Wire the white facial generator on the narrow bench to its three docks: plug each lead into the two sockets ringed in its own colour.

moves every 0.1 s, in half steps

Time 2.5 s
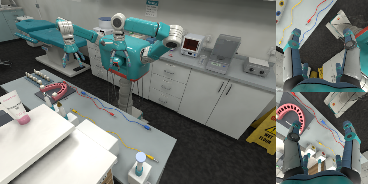C537 R398610462500600500581500441126t500427623i572500623m500572623r428500623e366568526 L476593439500600499419500559126t500573623i573500623m500427623r427500623e547553438

R502498502 L502498502
B500500502
B500500508
B500500516
R502496502 B500500525
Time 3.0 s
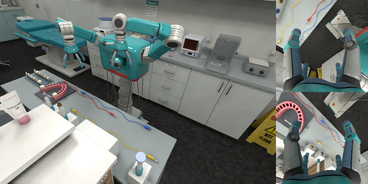C537 R400610460500600500583500444126t500427623i572500623m500572623r428500623e366568524 L478593439500600500418500557126t500573623i573500623m500427623r427500623e549553440

R504496502 L504496502 B500501533
B500502539
R500498498 B500504545
B500505551
L502498500 B500506557
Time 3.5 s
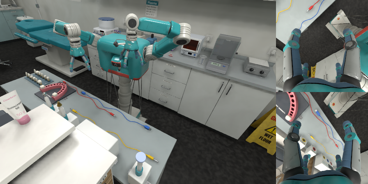C537 R414610449500600500591500458126t500427623i572500623m500572623r428500623e369568508 L495593442500600500409500542126t500573623i573500623m500427623r427500623e563554453

R502498500 B500508562
B500510567
B501513570
B501515573
R502498500 B501517574
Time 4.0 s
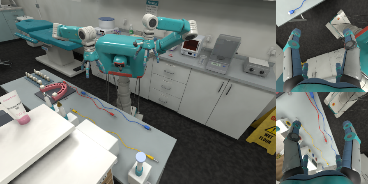C537 R438610436500600500599500483126t500427623i572500623m500572623r428500623e379568482 L518593451500600500402500517126t500573623i573500623m500427623r427500623e581554479

L500498502 B502520578
B503522581
B504525578
B505527575
R500498500 B505530568
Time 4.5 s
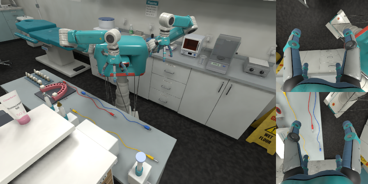C537 R473610430500600500599500517126t500427623i572500623m500572623r428500623e402568453 L544593470500600500401500484126t500573623i573500623m500427623r427500623e594554517

B504533559
B503535560
B503537559
L502498500 B503540553
B503542546
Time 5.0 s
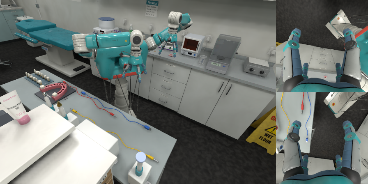C537 R502610431500600500590500543126t500427623i572500623m500572623r428500623e428568434 L559593489500600500410500457126t500573623i573500623m500427623r427500623e594554549

B502544538
B501547531
L500498500 B500549526
B500550523
B499552521
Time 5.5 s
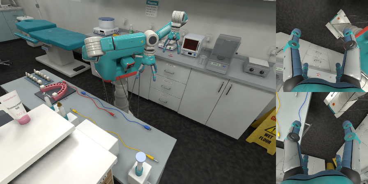C537 R518610434500600500582500557126t500427623i572500623m500572623r428500623e447568425 L565593501500600500418500443126t500573623i573500623m500427623r427500623e590554568

B499553511
B499554506
R496496502 B498555504
L500496504 B499556492
B506556494
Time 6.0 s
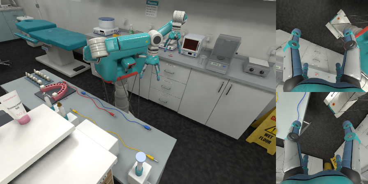C537 R524610436500600500579500561126t500427623i572500623m500572623r428500623e453568423 L568593504500600500420500440126t500573623i573500623m500427623r427500623e588554572

R498498502 B517556492
B528555482
B538554479
B547553478
L500498500 B554552478
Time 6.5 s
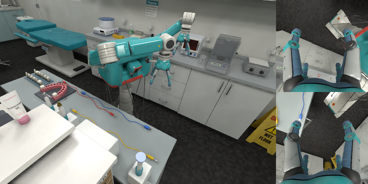C537 R539610420500600500578500563126t500427623i572500623m500572623r428500623e467568408 L582593489501600500422500438126t500573623i573500623m500427623r427500623e600554560

B558551477
R500500498 B561550477
L498498500 B561549476
B558548476
B553547476
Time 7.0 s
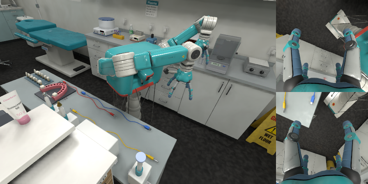C537 R561610393500600500578500563126t500427623i572500623m500572623r428500623e488568381 L603593462500600500422500438126t500573623i573500623m500427623r427500623e621554533

B547546476
B538545475
B528545475
R495494506 B516545475
hold
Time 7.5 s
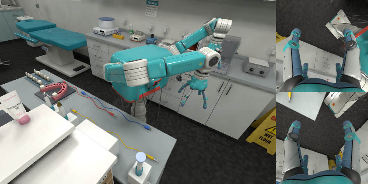C537 R571610380500600500578500562126t500427623i572500623m500572623r428500623e500568366 L614593448500600500421500438126t500573623i573500623m500427623r427500623e633554518

B499545470
B496543477
B496541483
B496540478
B496540465
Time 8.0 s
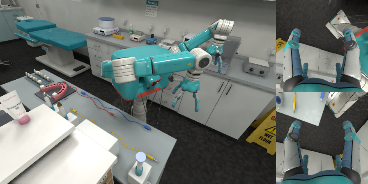C537 R559610375500600500585500552126t500427623i572500623m500572623r428500623e489568369 L610593438500600500414500448126t500573623i573500623m500427623r427500623e637554506

R494496499 B496538458
L496498498 B496536457
B496535446
B496533438
B496530437
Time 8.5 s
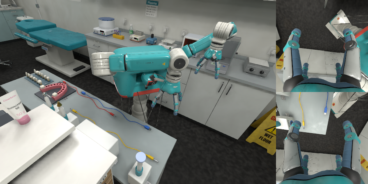C537 R536610370500600500595500533126t500427623i572500623m500572623r428500623e468568379 L600593421501600500405500468126t500573623i573500623m500427623r427500623e641554482

L500496500 B496528435
R500498500 B497525429
B497523427
L498498500 B498520422
B499518423
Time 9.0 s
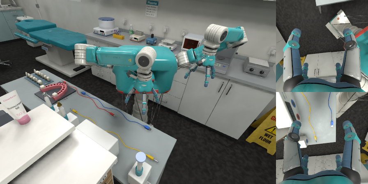C537 R509610371500600500600500508126t500427623i572500623m500572623r428500623e443568399 L584593404500600500400500493126t500573623i573500623m500427623r427500623e639553449

B499515422
B500513419
L498498500 B501510422
B501507425
B502505427
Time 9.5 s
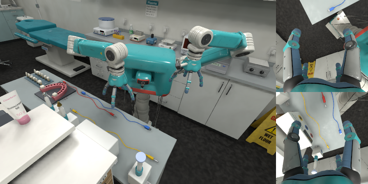C537 R478610380500600500597500477126t500427623i572500623m500572623r428500623e425568424 L559593388500600500403500524126t500573623i573500623m500427623r427500623e627553417

B503502433
L500498500 B503500438
B502499443
B502497452
B502495461
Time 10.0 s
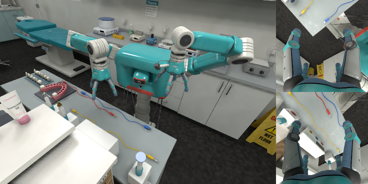C537 R459610390500600500590500457126t500427623i572500623m500572623r428500623e416568445 L540593381500600499410500543126t500573623i573500623m500427623r427500623e611553395

B502494468
B501492475
L502498502 B501491485
R506496503 L506496505 B501490493
hold
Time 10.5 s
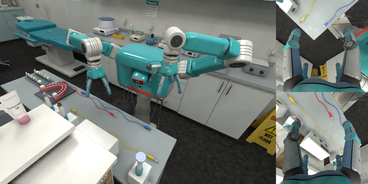C537 R453610393500600500587500451126t500427623i572500623m500572623r428500623e414568453 L533593379500600500413500549126t500573623i573500623m500427623r427500623e604553387

hold
hold
hold
R491500511500510502500t500507500i494500500m500494500r506500500 L479502512509492507500t500493500i493500500m500507500r507500500 B500500500
R479504524498520502500t500512500i488500500m500488500r512500500 L451504525520482516500t500488500i488500500m500512500r512500500
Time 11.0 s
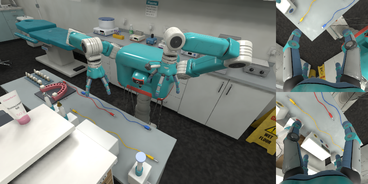C537 R452610394499600499585500447125t500431624i569500624m500569624r431500624e413568453 L530594381496600504411494545125t500569624i569500624m500431624r431500624e604554386

R466510536498532502500t500511500 L421506538535468526500t500488500i488500500m500512500r512500500
R459512546498542504500t500509499i490500499m500490499r510500499 L402508548549456532500t500491500i489500500m500511500r511500500
R457512548497548506500t500506500i490500500m500490500r510500500 L402504548555448530500t500494500i489500500m500511500r511500500e478510481
R459510546497548506500t500506500i489500500m500489500r511500500 L411500545560446525500t500495500i489500500m500511500r511500500e484512484
R461510544498548504500t500505500i488500500m500488500r512500500 L419498541562446519500t500495500i489500500m500511500r511500500e488518483
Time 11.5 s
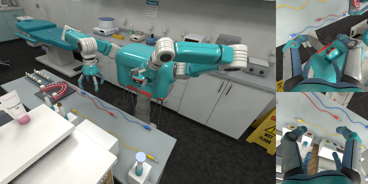C537 R441614406495600498556501417095t500444623i553500623m500553623r447500623e403567465 L504595393462583540408462492094t500556624i552500623m500448623r448500623e597556381

R463510540498546504500t500506500i489500500m500489500r511500500 L428498536563446513500t500494500i489500500m500511500r511500500e490522481
R466510538498546504500t500507500i489500500m500489500r511500500 L434496531566446507500t500493500i489500500m500511500r511500500e492520483
R466510538498548504500t500508500i488500500m500488500r512500500 L440496530566448501500t500492500i488500500m500512500r512500500
R466508538497548506500t500508500i490500500m500490500r510500500 L445498526567450495500t500491500i494500500m500506500r506500500
R466508536497548506500t500508500i495500500m500495500r505500500e486492539 L447502522567452493500t500491500i495500500m500505500r505500500
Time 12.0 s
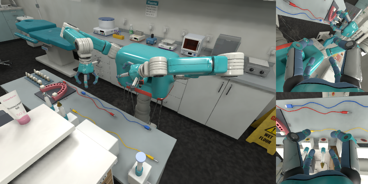C537 R431617415491600498519500402071t500454623i538500623m500538623r462500623e396566476 L488595401437554556426481436072t500546624i539500624m500461624r461500624e594561377

R468510535498548504500t500510500i496500500m500496500r504500500e488492537 L452504519568452489500t500490500i496500500m500504500r504500500
R468510537498548504500t500504500i493500499m500493499r507500499 L454506517566452485500t500497499i492500498m500508498r508500498
R466508536498548504500t500516496i475500491m500475491r525500491 L456510515566454481500t500484495i474500491m500526491r526500491
R466510536498546504500t500503499i498500499m500498499r502500499 L456514513567454479500t500496499i496500499m500504499r504500499
R468510535499546506500t500503500i505500501m500505501r495500501 L458520512565456475500t500485497i485500495m500515495r516500495
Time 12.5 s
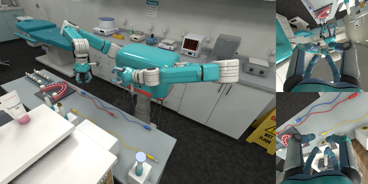C537 R421621426487599501470497405042t500468622i524500620m500524620r476500620e392565487 L473598405417529548469546417041t500531621i523500620m500477620r477500620e589566372

R468510535497548506500t500497502 L460524512565456473500t500504502i513500504m500487504r487500504
R468510537498548504500 L462530512564454471500
R466510536498548504500 L463536510562454469500
R466510536497548506500 L465540510560454466500
R466512536497546506500e494502538 L467546510558452464500
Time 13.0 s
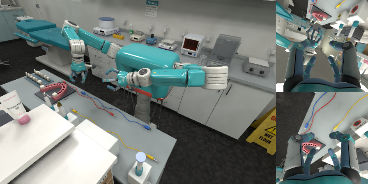C537 R412624434484599505434493425055t500465623i534500623m500534623r466500623e389567496 L463607407410531529514586451055t500535623i534500623m500466623r466500623e578571369

R466512538498546504500e494502540 L469550509555450462500
R466512538498548504500 L471554509553448462500
R463514540498548504500 L473558509549444461500
R461516540497546506500 L475562509545442461500
R459518544497546506500 L479562508541440460500
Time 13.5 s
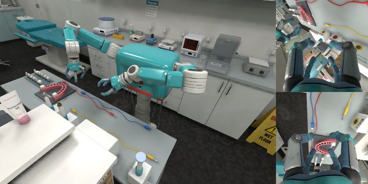C537 R401629446483598511407488465055t500465623i534500623m500534623r466500623e387569508 L455626409419559501558579520056t500535623i534500623m500466623r466500623e559577368

R457520546498546504500 L485562508539438460500e419502525
R455526547498542504500 L489560507535434460500e418498533
R454532549498534504500 L493560505531432459500e419502537
R461538542500518502500 L497558506526432461500e423508540
R470538531500506500500 L502554504524430460500e427514540
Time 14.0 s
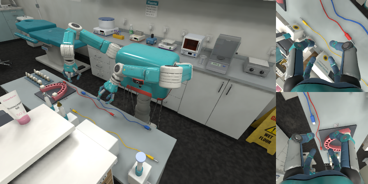C537 R390637457485598514401486494055t500465623i534500623m500534623r466500623e385575521 L454642410449584482552547571056t500535623i534500623m500466623r466500623e538578377

R484530518 L508550505522430460500e431520541
R495520508 L511548505520430460500e437526539
R500510502 L515546506517430458500e443528540
R500502500 L517544506515432457500
L515544508512444465500
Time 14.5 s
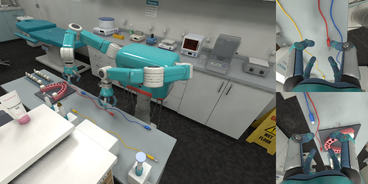C537 R388643460485598514401486494055t500465623i534500623m500534623r466500623e385577523 L459657411503598481501519598056t500535623i534500623m500466623r466500623e521585388

L511546507511460475500
L508540503508478485500
L504530500503490490500
L502516500
R502498502
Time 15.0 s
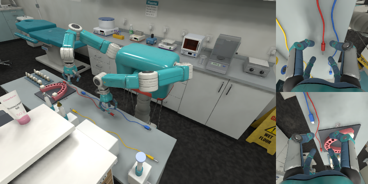C537 R388643460485598514401486494055t500465623i534500623m500534623r466500623e385577523 L460666412517598487487515598056t500535623i534500623m500466623r466500623e516593391

hold
hold
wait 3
R502494502 L502496502
hold
hold
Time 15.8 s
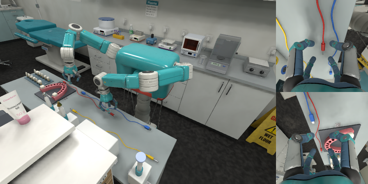C537 R388642460485598514401486494055t500465623i534500623m500534623r466500623e385577523 L461665412516598487488515598056t500535623i534500623m500466623r466500623e516593391

L500496502
hold
L502500502t500496500i496500500m500504500r504500500
L506510503500502500500i495500500m500505500r505500500
L508520503t500496500i495500500m500505500r505500500
L506526503t500496500i495500500m500505500r505500500
L506528503500502500500t500496500i495500500m500505500r505500500
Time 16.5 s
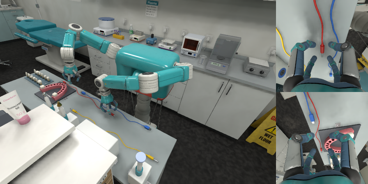C537 R388642460485598514401486494055t500465623i534500623m500534623r466500623e385577523 L462669412516598487489515598047t500530623i530500623m500470623r470500623e516596390

L504528500t500496500i495500500m500505500r505500500
L502524500t500496500i495500500m500505500r505500500
L500516500t500496500i495500500m500505500r505500500
L500508502t500496500i495500500m500505500r505500500
L502508500t500496501i496500501m500505500r505500500
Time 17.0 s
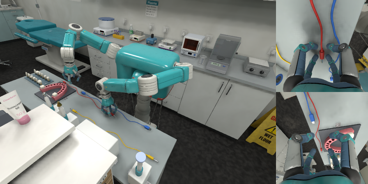C537 R388642460485598514401486494055t500465623i534500623m500534623r466500623e385577523 L462674413516598487489515598033t500524622i522500623m500477623r477500623e516599390

Li496500501m500505500r505500500
Lt500497501i496500501m500505500r505500500
Lt500496501i495500500m500505500r505500500
Lt500496500i495500500m500505500r505500500
L502508498t500496501i495500500m500506500r506500500
